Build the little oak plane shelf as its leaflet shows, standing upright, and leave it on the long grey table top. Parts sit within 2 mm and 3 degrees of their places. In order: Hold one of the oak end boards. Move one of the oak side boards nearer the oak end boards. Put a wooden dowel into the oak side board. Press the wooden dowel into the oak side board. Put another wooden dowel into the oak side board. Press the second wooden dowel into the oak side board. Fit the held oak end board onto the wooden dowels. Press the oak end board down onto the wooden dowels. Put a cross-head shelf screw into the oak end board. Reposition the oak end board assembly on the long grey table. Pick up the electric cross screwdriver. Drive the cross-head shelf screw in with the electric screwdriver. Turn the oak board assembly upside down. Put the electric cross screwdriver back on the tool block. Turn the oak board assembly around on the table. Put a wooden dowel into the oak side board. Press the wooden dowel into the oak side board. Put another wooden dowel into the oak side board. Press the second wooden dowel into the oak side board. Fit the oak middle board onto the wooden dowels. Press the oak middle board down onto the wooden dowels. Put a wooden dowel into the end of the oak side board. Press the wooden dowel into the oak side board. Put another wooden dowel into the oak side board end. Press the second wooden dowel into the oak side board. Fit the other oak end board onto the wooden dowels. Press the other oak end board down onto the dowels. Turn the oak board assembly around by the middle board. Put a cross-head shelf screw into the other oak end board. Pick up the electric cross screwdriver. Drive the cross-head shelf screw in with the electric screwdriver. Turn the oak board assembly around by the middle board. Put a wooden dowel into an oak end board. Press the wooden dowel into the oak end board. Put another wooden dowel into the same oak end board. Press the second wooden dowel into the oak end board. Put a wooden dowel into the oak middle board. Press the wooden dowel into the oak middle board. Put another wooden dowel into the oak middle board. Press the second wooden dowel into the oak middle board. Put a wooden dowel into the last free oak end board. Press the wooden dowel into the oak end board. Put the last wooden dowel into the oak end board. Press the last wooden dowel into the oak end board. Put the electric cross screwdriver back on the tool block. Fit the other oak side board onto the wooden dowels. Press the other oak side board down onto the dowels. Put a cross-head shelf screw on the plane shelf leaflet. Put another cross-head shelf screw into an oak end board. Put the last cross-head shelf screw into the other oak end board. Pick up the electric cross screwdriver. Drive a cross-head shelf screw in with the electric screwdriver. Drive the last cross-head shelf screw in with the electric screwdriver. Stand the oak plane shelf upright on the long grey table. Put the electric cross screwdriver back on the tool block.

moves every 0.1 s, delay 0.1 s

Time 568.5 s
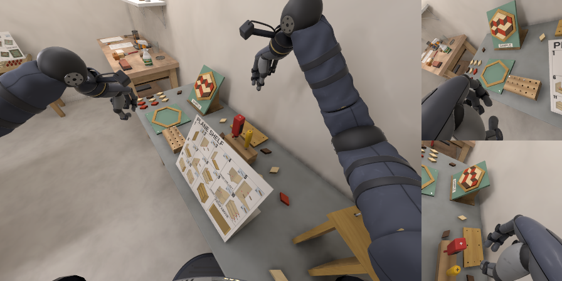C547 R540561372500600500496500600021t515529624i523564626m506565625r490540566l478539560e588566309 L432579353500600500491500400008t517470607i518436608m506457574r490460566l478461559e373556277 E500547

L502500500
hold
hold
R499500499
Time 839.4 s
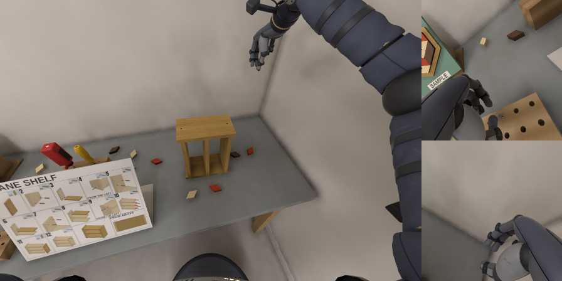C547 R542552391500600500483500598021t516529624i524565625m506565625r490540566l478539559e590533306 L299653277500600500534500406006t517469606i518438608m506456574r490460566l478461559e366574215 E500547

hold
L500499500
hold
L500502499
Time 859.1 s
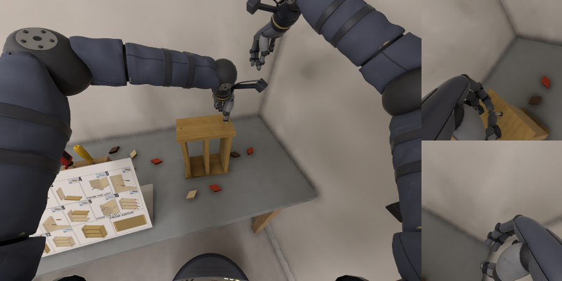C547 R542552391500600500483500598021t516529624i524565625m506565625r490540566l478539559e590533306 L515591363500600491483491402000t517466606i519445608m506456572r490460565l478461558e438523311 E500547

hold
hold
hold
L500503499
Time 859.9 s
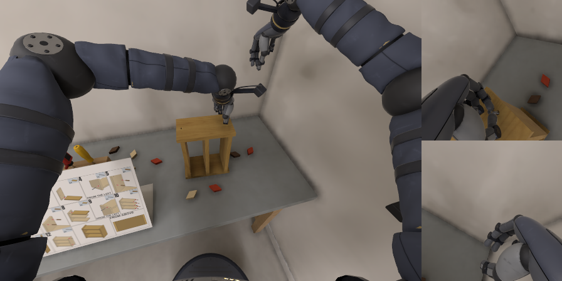C547 R542552391500600500483500598021t516529624i524565625m506565625r490540566l478539559e590533306 L515594363500600491483491402000t517465606i519445608m506456572r490460565l478461558e439524311 E500547

hold
hold
Lt501500500i500499500
Lt500502500i499495500m500500501r500500501l501500501
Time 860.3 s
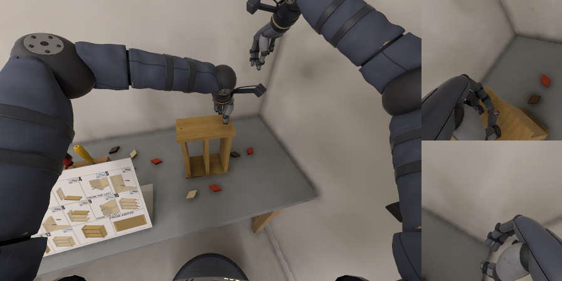C547 R542552391500600500483500598021t516529624i524565625m506565625r490540566l478539559e590533306 L515594363500600491483491402000t517465606i519445608m506456572r490460565l478461558e439524312 E500547

Lt500503500i499493500m500500502l501500502
Lt500503500
Ll500500501
hold
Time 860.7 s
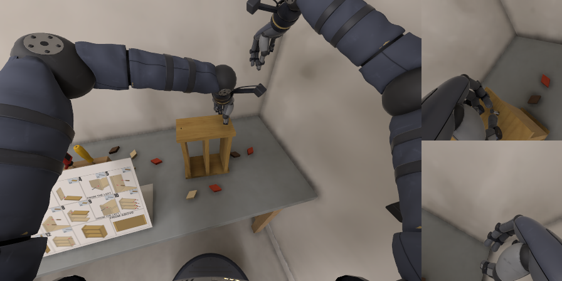C547 R542552391500600500483500598021t516529624i524565625m506565625r490540566l478539559e590533306 L515594363500600491483491402005t518468606i518439608m506457574r490460566l479461560e439524311 E500547

hold
L500487500
L500474500e499486494
L500469499
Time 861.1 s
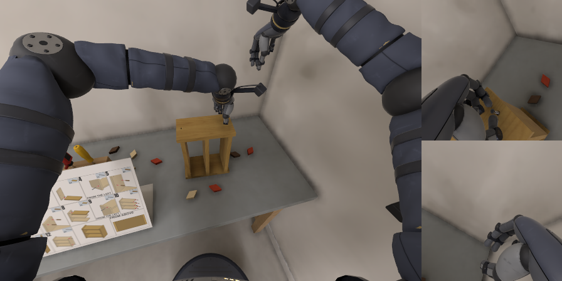C547 R542552391500600500483500598021t516529624i524565625m506565625r490540566l478539559e590533306 L515592363500600491483491402006t518468606i518438608m506456574r490460566l479461560e438523311 E500547

L500473499
L500484500
hold
hold
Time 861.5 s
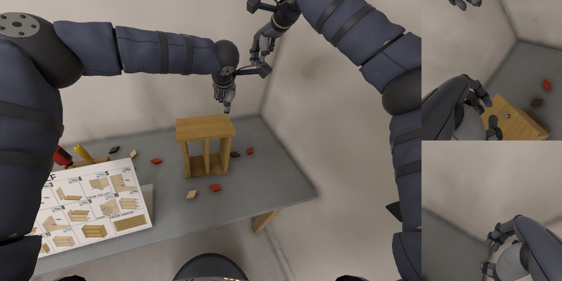C547 R542552391500600500483500598021t516529624i524565625m506565625r490540566l478539559e590532307 L515581363500600491483492402006t518468606i518438608m506456574r490460566l479461560e438518309 E500547

hold
L500500499
hold
hold
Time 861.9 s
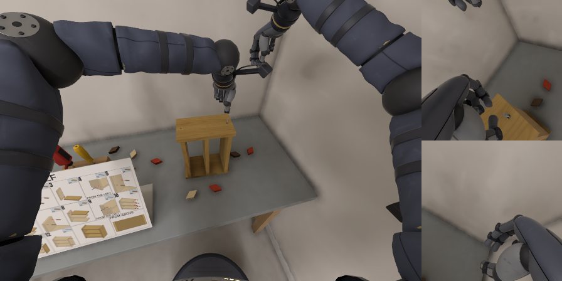C547 R542552391500600500483500598021t516529624i524565625m506565625r490540566l478539559e590532306 L515581363500600491483491402006t518468606i518438608m506456574r490460566l479461560e438518309 E500547

hold
hold
R499497488500502500500 L485492496502499500500
R499494475500505500500 L470484492505498500500
R498490466500507500500i499499500 L459480490506498500500e461482484
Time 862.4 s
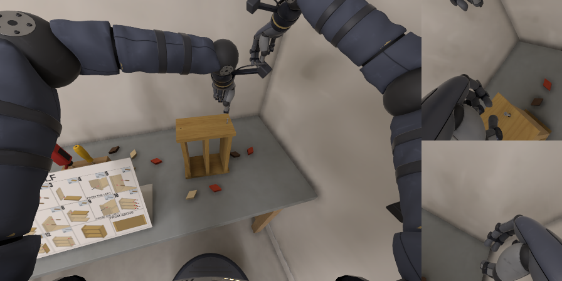C547 R542552389500600500484500599021t516529624i524565625m506565625r490540566l478539559e591532305 L513580362500600492483492402006t518468606i518438608m506456574r490460566l479461560e435517308 E500547

R497489462500507500500 L453482489505498500500e458484481
R498490466500506500500 L450488491503498500500
R499494475499505500500 L449495494
R499498488499503500500 L449498496500499501500
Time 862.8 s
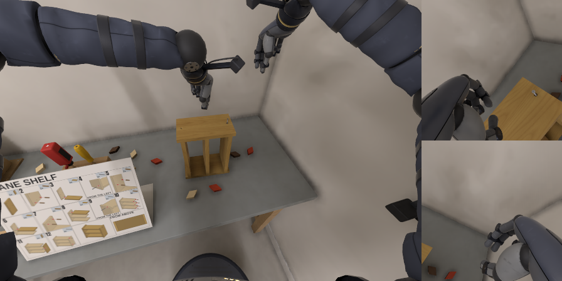C547 R541547375500600501494499600020t516529624i523564625m506565625r490540566l478539559e599531301 L493573359500600500487500401006t518468606i518438608m506456574r490460566l479461560e417511301 E500547

R499499497 L449499497e459504478
L449499496499499500500e461505476
R500499499 L448499494499498500500e461509475
L448498494e462512473
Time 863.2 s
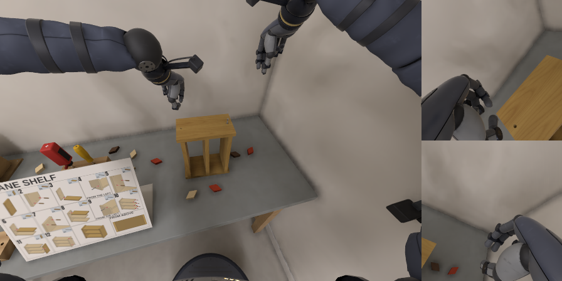C547 R541547371500600500497500600020t516529624i523564625m506565625r490540566l478539559e600530300 L470572357500600500488500401006t518468606i518438608m506456574r490460566l479461560e398514291 E500547

L449499495e466513472
L449499496500499500500e469515472
L450499496e471517472
R500500500 L456500496499499501500e477514475
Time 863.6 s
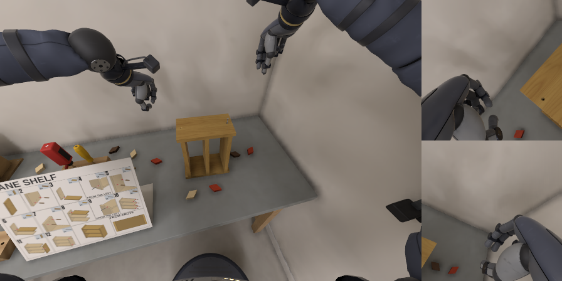C547 R541547371500600500497500600020t516529624i523564625m506565625r490540566l478539559e600530300 L447572355501600501490501401006t518468606i518438608m506456574r490460566l479461560e382520279 E500547

L465499496
L481498498500499500500
hold
L501500501
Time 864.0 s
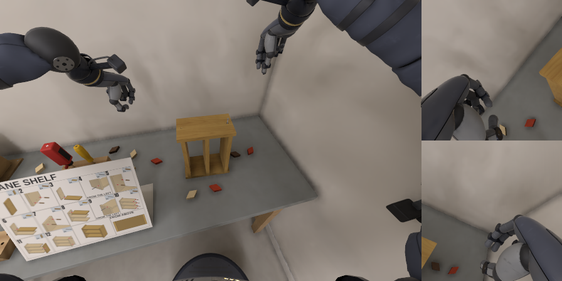C547 R541546371500600500496500600020t516529624i523564625m506565625r490540566l478539559e600530300 L432571353500600500491500400006t518468606i518438608m506456574r490460566l479461560e374525270 E500547

hold
hold
hold
hold
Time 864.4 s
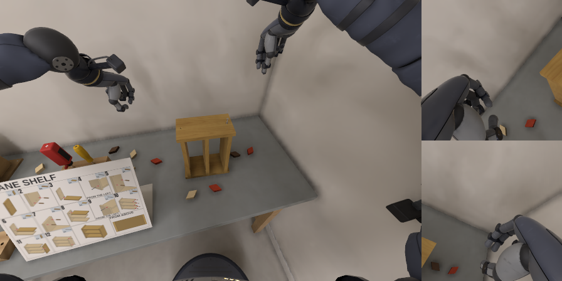C547 R541547371500600500497500600020t516529624i523564625m506565625r490540566l478539559e600530300 L432571353500600500491500400006t518468606i518438608m506456574r490460566l479461560e374525270 E500547

R499500500
hold
R500500500
hold
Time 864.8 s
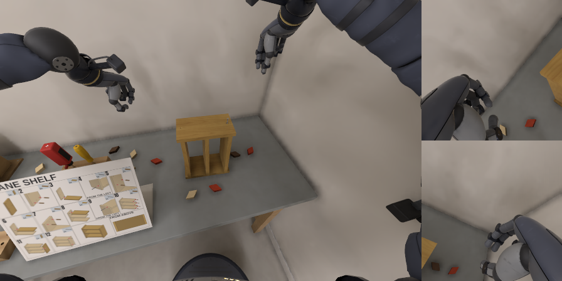C547 R541547371500600500497500600020t516529624i523564625m506565625r490540566l478539559e600530300 L432571353500600500491500400006t518468606i518438608m506456574r490460566l479461560e374525270 E500547

L500500499
B504500503
B514500512
B527501525
R498503506 L498503505 B540501537
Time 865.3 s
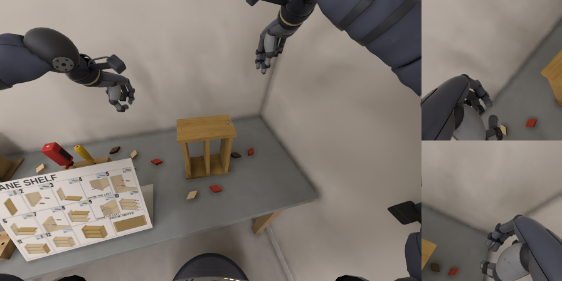C547 R541546371500600501497499600020t516529624i523564625m506565625r490540566l478539559e600530302 L432571354500600500491500400006t518468606i518438608m506456574r490460566l479461560e374525272 E500547

B550502544
L497503505 B554503548
R498500502 B553503547
B548502541
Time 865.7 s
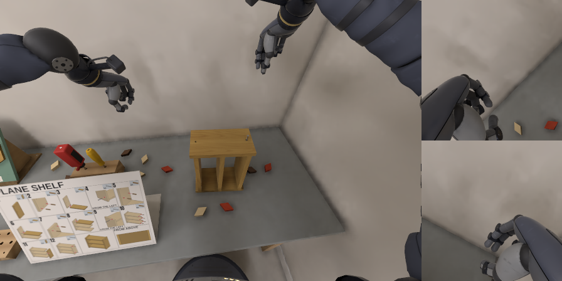C547 R540547371500600500496500600020t516529624i523564625m506565625r490540566l478539559e600530299 L432572353500600500491500400006t518468606i518438608m506456574r490460566l479461560e374525269 E500547

B540502533
B528501523
B513501510
R503498495 L502498497 B502500505
